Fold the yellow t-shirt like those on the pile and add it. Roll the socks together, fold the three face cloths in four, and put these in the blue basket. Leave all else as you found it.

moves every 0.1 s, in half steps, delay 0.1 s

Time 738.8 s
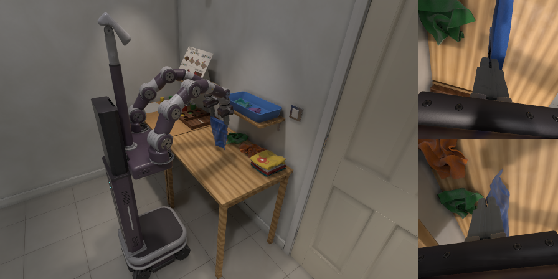C531 R535677597515598516417521448002e478598543 L512675633520598507418520447002e439597605

hold
hold
hold
hold
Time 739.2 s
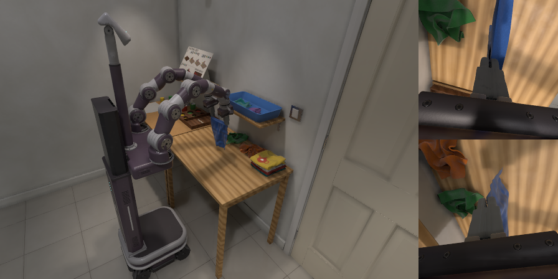C531 R535677597515598516417521448002e478598543 L512675633520598507418520447002e439597605

hold
hold
hold
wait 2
R498510498e502514502 L496510498500498500500e502514502
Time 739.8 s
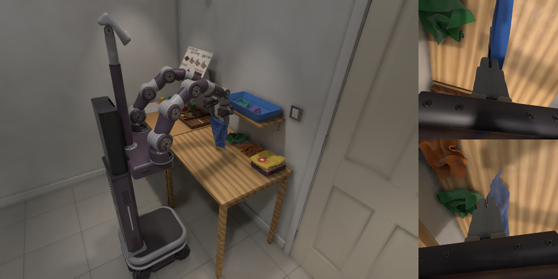C531 R535677597515598516417521448002e478598543 L512675633520598507418520447002e439597605

R498524496498500502500 L496524498
R495542494 L494542499498500502500
R493556493498500504500 L492554499496500504500
R489564489496500504500 L485562495
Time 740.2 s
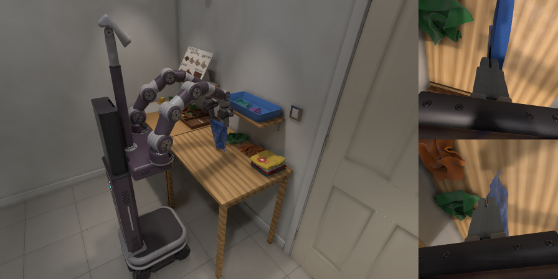C531 R534682597514598515417520448002e479601544 L511681633519598506418519446002e440599606

R483558488496500504500 L481558490498498502500
R472554481498500504500 L470552483498500504500
R463550476498500502500 L463548476498500504500
R459548474498500502500 L459548472498500502500
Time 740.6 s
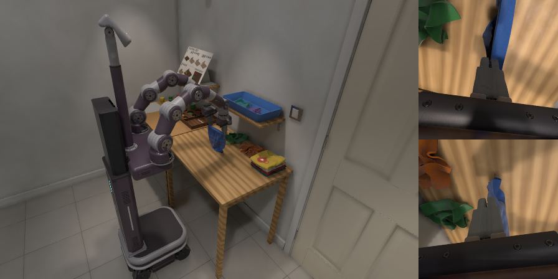C531 R531695594510599513417515447002e480605545 L508694631516599504417515446002e443603607

R457548472498500504500 L455548472496500504500
R457548474496500504500 L457548472496500504500
R459550474496500504500 L459548474496500504500
R459548474496500504500 L457548474496500504500
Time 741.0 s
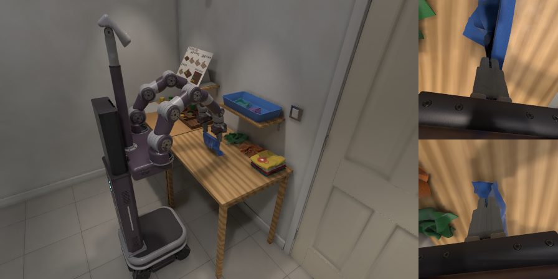C531 R522707589508599511416512447002e479605545 L499705625513599502417512446002e442603605

R459546474496500504500 L457546472498500504500
R457544472498500504500 L457544472498500504500
R457544470498500504500 L457544472496500504500
R457544472496500504500 L455542472496500504500
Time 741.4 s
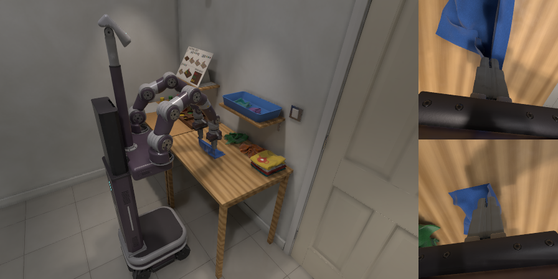C531 R513717583505600509416509447002e478607545 L490716619510599500416509446002e443605604

R455544472497500506500 L455542472496500504500
R455542472497500506500 L455542472496500504500
R455540470496500504500 L453540471497500506500
R453538469496500504500 L451538469497500506500
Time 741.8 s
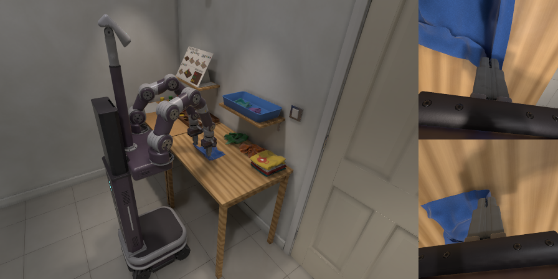C531 R504727577500600506416504447002e478611547 L481726613507600498416504446002e444609604

R451534469498500504500 L451534469496500504500
R448530467498500504500 L448528467498500502500
R450524467 L446522467
R461514474500500500500 L459514476
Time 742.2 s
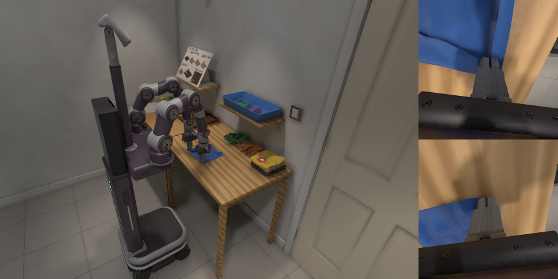C531 R493735570497600504415500447002e476613548 L470734606504600496416501446002e445612602

R474506482 L472508485500500502500
R487502491 L485502491
hold
hold
